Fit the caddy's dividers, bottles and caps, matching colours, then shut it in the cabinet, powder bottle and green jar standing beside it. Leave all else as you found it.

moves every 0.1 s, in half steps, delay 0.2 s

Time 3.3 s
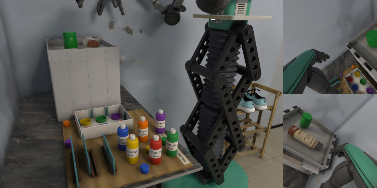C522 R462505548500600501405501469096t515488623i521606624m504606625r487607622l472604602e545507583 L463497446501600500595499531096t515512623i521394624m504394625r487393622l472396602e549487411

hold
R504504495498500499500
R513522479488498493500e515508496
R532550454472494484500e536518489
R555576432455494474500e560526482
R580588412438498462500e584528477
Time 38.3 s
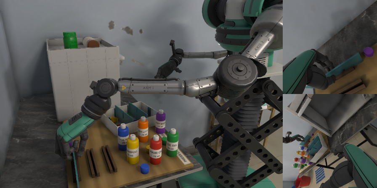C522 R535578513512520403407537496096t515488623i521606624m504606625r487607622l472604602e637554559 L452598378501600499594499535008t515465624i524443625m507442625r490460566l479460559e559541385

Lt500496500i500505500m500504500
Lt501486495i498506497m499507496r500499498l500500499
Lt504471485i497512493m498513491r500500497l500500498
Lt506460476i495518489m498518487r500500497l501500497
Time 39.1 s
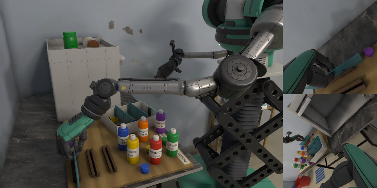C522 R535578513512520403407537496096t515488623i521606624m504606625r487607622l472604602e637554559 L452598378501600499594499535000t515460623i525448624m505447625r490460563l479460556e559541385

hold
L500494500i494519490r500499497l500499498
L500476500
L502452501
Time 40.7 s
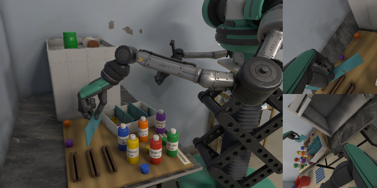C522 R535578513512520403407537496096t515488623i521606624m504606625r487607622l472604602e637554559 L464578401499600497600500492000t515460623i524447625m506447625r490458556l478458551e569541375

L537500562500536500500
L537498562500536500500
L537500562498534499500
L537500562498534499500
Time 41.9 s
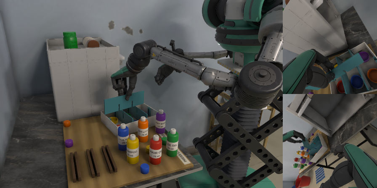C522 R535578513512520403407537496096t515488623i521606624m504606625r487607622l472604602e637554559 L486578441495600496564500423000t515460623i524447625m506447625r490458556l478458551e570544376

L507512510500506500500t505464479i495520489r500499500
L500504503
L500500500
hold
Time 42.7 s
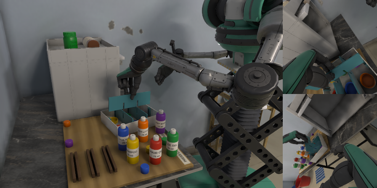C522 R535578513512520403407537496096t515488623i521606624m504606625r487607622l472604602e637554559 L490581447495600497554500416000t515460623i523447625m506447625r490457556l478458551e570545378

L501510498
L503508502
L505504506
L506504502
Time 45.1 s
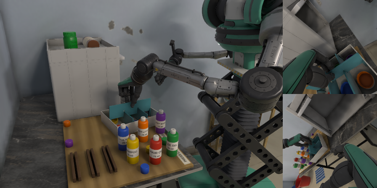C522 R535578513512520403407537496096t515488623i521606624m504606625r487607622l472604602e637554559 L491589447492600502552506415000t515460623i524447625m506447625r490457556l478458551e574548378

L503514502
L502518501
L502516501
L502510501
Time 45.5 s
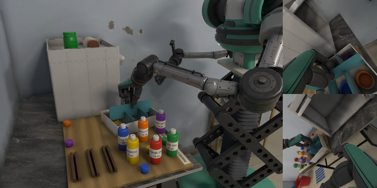C522 R535578513512520403407537496096t515488623i521606624m504606625r487607622l472604602e637554559 L491591447492600501553505415000t515460623i524448625m506447625r490457556l478458551e574548378

hold
hold
hold
L503512500500498500500
L501524498501498498500
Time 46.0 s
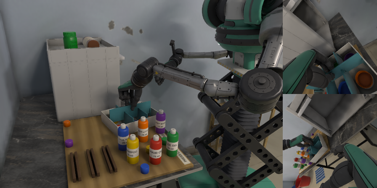C522 R535578513512520403407537496096t515488623i521606624m504606625r487607622l472604602e637554559 L491592447492600501553505415000t515460623i524448625m506447625r490457556l478458551e574549378

L500530500
L500528500501500498500
L501518498
hold
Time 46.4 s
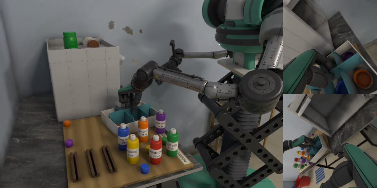C522 R535578513512520403407537496096t515488623i521606624m504606625r487607622l472604602e637554559 L491596447493600502554505416000t515460623i524448625m506447625r490457556l478458551e575549379

hold
Li494522488
Lt503473487i496517492m499515492
L501508498t501490497i498506498m500505498
L500504500t500501500i502500500m499500500
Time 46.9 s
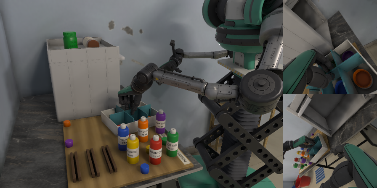C522 R535578513512520403407537496096t515488623i521606624m504606625r487607622l472604602e637554559 L491597447493600503554506416000t515460623i524448625m506447625r490457556l478458551e575550379

Lt501501500i503499500m499499500
L500504500501500498500t500501500i501498500m500498500
Lt500501500i500498500m500498500
L500496500t501505500i501494500m500493500r500501501l500501501
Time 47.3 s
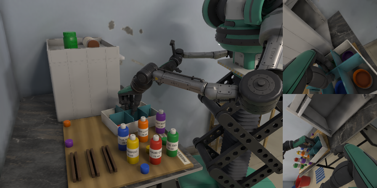C522 R535578513512520403407537496096t515488623i521606624m504606625r487607622l472604602e637554559 L491597447494600502554505416001t514462624i524446625m506446625r490457556l478458551e575550379

L500478500t501507500i500494500r500502504
L498456499t501505500i500495500r500501503l501502505
L501432498t500502501r500501507l500501504
L506420495499498502500t500503501i500496500m501497500r500501505l500501503
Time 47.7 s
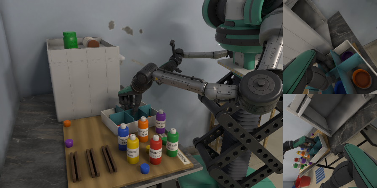C522 R535578513512520403407537496096t515488623i521606624m504606625r487607622l472604602e637554559 L491596447494600503554506416011t515467624i524441625m506440625r490458558l478459551e575550379

L527430480498488499500t500508501i500491501m501491500r500501505l501501503e513472462
L553450465499480494500t500513500i500486500m500486500l501501503e538472448
L570474452499474494500t500512500i500488500m500488500
L576492447498470493500l500500502
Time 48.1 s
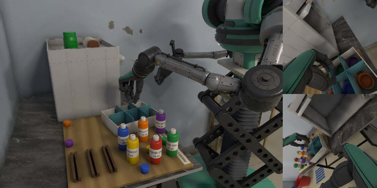C522 R535578513512520403407537496096t515488623i521606624m504606625r487607622l472604602e637554559 L493581445494600502557505418022t515472625i524435625m506435625r490460564l478461556e575545374

L576500447499470492500
L573500452500474493500
L558500461499478494500
L541500471499484494500
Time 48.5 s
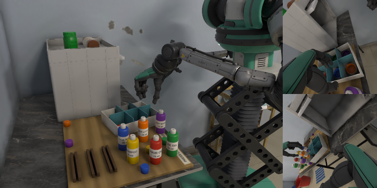C522 R535578513512520403407537496096t515488623i521606624m504606625r487607622l472604602e637554559 L509578434498600500573502432045t515483625i524423625m506423625r490460566l479461559e590538362

L522500484
L508502496498498499500
hold
hold
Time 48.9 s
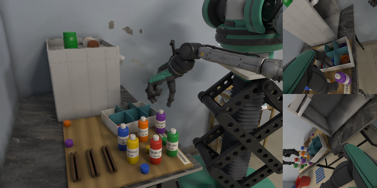C522 R535578513512520403407537496096t515488623i521606624m504606625r487607622l472604602e637554559 L518578428501600500581500441046t515484625i524423625m506423625r490460566l479461559e599529355

hold
Le509524512
Le518550526
L500500500e523564537
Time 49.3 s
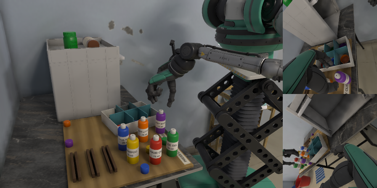C522 R535578513512520403407537496096t515488623i521606624m504606625r487607622l472604602e637554559 L518578428500600499581499441046t515484625i524423625m506423625r490460566l479461559e599529356

Le522568544
Le522570551
Le520570557
L500500500e518568563
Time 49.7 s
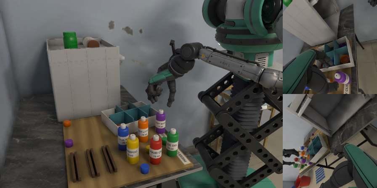C522 R535578513512520403407537496096t515488623i521606624m504606625r487607622l472604602e637554559 L518578428501600500581499441046t515484625i524423625m506423625r490460566l479461559e603541363

Le515564571
L498498499e513560577
Le509554582
L501500498e507542572
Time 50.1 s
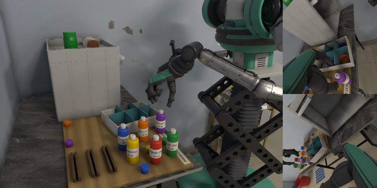C522 R535578513512520403407537496096t515488623i521606624m504606625r487607622l472604602e637554559 L518578428501600500581499441046t515484625i524423625m506423625r490460566l479461559e607556376

Le504522542
L500500500
hold
hold
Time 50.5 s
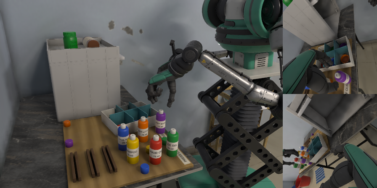C522 R535578513512520403407537496096t515488623i521606624m504606625r487607622l472604602e637554559 L518578428501600500581499441046t515484625i524423625m506423625r490460566l479461559e609564390

L500518500
L500536500
L502546501
L500544500
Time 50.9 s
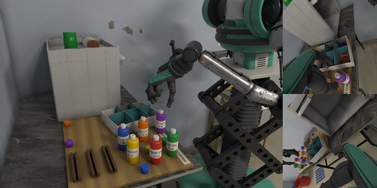C522 R535578513512520403407537496096t515488623i521606624m504606625r487607622l472604602e637554559 L518579428501600500581499441046t515484625i524423625m506423625r490460566l479461559e609564390

L500542500
L500536500
L502522501
L500508500
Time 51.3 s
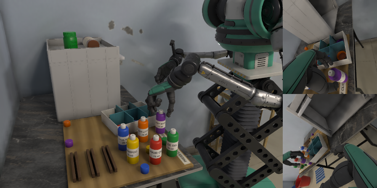C522 R535578513512520403407537496096t515488623i521606624m504606625r487607622l472604602e637554559 L518589428501600500581499441046t515484625i524423625m506423625r490460566l479461559e613564391

hold
Lt500496500i500503500m500503500
Lt500490500i500508500m500509500
Lt500491500i500509500m500509500
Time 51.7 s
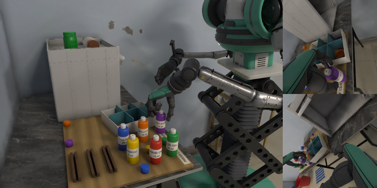C522 R535578513512520403407537496096t515488623i521606624m504606625r487607622l472604602e637554559 L518592428501600499581499441046t515484625i524423625m506423625r490460566l479461559e614564391

Lt500494499i500503500m500503499
Lt501487497i499505499m500504498r500500497l500499498
Lt502479494i499508498m500508497l501500497
Li499509498m499509497r500500497l501499497
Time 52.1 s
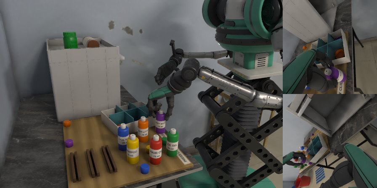C522 R535578513512520403407537496096t515488623i521606624m504606625r487607622l472604602e637554559 L518592428501600500581499441031t515476625i524430626m506430626r490460566l479461559e614564391

Lt501481494i499512497m499511496r500500497l501499497
Lr500500497
Lm500511497r500500497l500500498
Lr500500497l500500498
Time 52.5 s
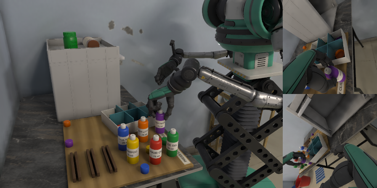C522 R535578513512520403407537496096t515488623i521606624m504606625r487607622l472604602e637554559 L518592428501600500581499441028t515473624i524430625m506430625r490460562l479460556e614564391

L500494500
L500474500i498510497r500499498l500499498
L500448500
L498420506
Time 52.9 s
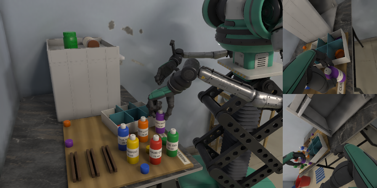C522 R535578513512520403407537496096t515488623i521606624m504606625r487607622l472604602e637554559 L518592428501600500581499441028t515474624i524431625m506431625r491460558l479460553e614564391

L493408517r499499499l500499499e443504500
L474428545e423508517
L457460575e412510535
L447484592r500498499e413508548
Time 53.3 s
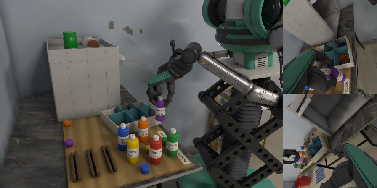C522 R535578513512520403407537496096t515488623i521606624m504606625r487607622l472604602e637554559 L518577430500600499581499441028t515474624i524431625m506431625r490459557l479459552e607564390

L446494597
L448498598
L450500592
L462508569
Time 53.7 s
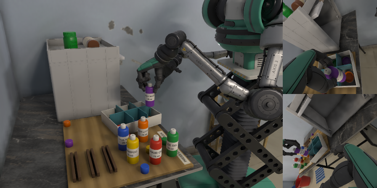C522 R535578513512520403407537496096t515488623i521606624m504606625r487607622l472604602e637554559 L507572447501600499581498441028t515474624i523431625m506431625r490457556l478458551e588566399

L475516544e480496517
L490514520e493496500
hold
hold
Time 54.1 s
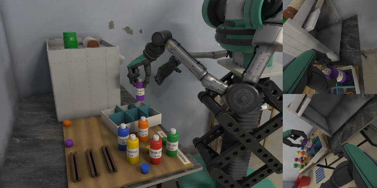C522 R535578513512520403407537496096t515488623i521606624m504606625r487607622l472604602e637554559 L499573462501600499581498441028t515474624i523431625m506431625r490457556l478458551e578565407

hold
L501520498502500501500
L501540498
L502552497500500503500
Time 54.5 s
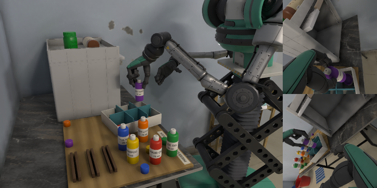C522 R535578513512520403407537496096t515488623i521606624m504606625r487607622l472604602e637554559 L498574463501600499581499441028t515474624i523431625m506431625r490457556l478458551e578565407

L502554497502500504500
L501548498
L502536501
L502528501
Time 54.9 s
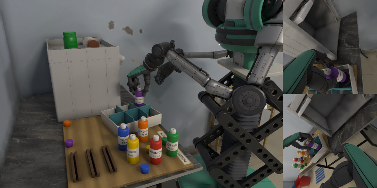C522 R535578513512520403407537496096t515488623i521606624m504606625r487607622l472604602e637554559 L499584462499600500581501441028t515474624i523431625m506431625r490457556l478458551e584566405

L500524500
L500514500
hold
hold
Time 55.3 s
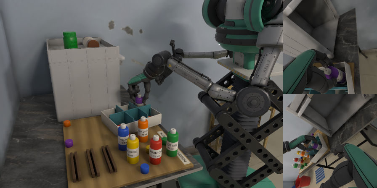C522 R535578513512520403407537496096t515488623i521606624m504606625r487607622l472604602e637554559 L499591463499600501581502441028t515474624i523431625m506431625r490457556l478458551e587567405

hold
Lt501490498i499505499m500505498
Lt500499500i500500501m500501500
Lt500501500i500499500m500499500
Lt500501500i500499500m500499500
Lt500502500i500498500m500498500
Lt500502500i500497500m500497500
Lt500503500i500497500m500497500
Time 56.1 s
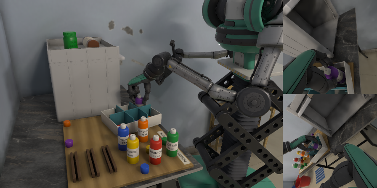C522 R535578513512520403407537496096t515488623i521606624m504606625r487607622l472604602e637554559 L499591463498600501581502441032t515476624i524429625m506429625r490457556l478458551e587567405

Lt500503500r500501501l500501501
Lr500500503l500500503
Lt500502500r500501504l500501503
Lr500503505l501502506
Lr500502505
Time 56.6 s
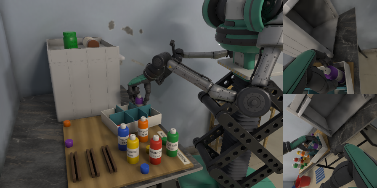C522 R535578513512520403407537496096t515488623i521606624m504606625r487607622l472604602e637554559 L499592463499600501581502441039t514480624i524426625m506426625r490457558l478459553e587567405

L500488500r500501505l500500503
L500466500l500500502
L503446492t501503500i500497500m500497500r500500502
L508432479
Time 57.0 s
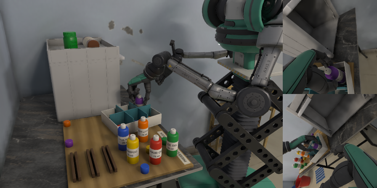C522 R535578513512520403407537496096t515488623i521606624m504606625r487607622l472604602e637554559 L499590463499600501581502441040t514480624i524426625m506426625r490460564l478460558e587567405

L517444453
L525472426
L532494409500500497500
L536500405e554492448
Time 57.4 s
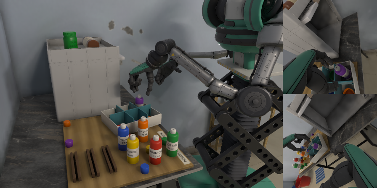C522 R535578513512520403407537496096t515488623i521606624m504606625r487607622l472604602e637554559 L501578456498600501581502441045t515483624i524423625m506423625r490460566l479461559e585566402

L536500405e558490451
L534500406
L533500405
L534500403500500497500
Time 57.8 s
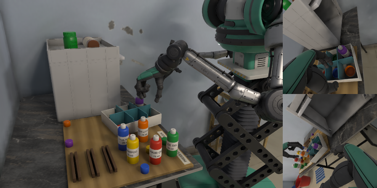C522 R535578513512520403407537496096t515488623i521606624m504606625r487607622l472604602e637554559 L509578436499600501581501441045t515483624i524423625m506423625r490460566l479461559e596564390

L536500405
L534500406497500498500e553480475
L533500408
L532500409
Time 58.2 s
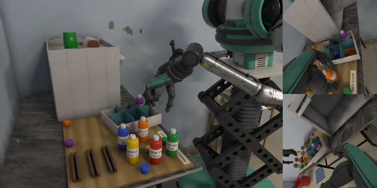C522 R535578513512520403407537496096t515488623i521606624m504606625r487607622l472604602e637554559 L517578415500600501581501441045t515483624i524423625m506423625r490460566l479461559e609559381

L529500420
L522500439
L513500462
L505500484
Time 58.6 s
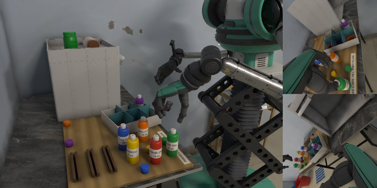C522 R535578513512520403407537496096t515488623i521606624m504606625r487607622l472604602e637554559 L523578397500600500581500441045t515483624i524423625m506423625r490460566l479461559e619555378

L501500496
hold
hold
L502518501
L502538501
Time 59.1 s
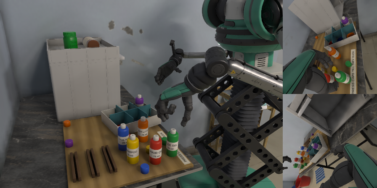C522 R535578513512520403407537496096t515488623i521606624m504606625r487607622l472604602e637554559 L525578394501600500581500441045t515483624i524423625m506423625r490460566l479461559e621554377

L502546501
L500546500
L500542500
L500536500
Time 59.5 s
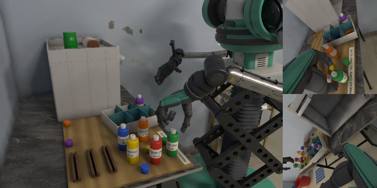C522 R535578513512520403407537496096t515488623i521606624m504606625r487607622l472604602e637554559 L525584394501600500581499441045t515483624i524423625m506423625r490460566l479461559e623555379

L500522503
L500508500
hold
Lt500497500i500503500m500503500
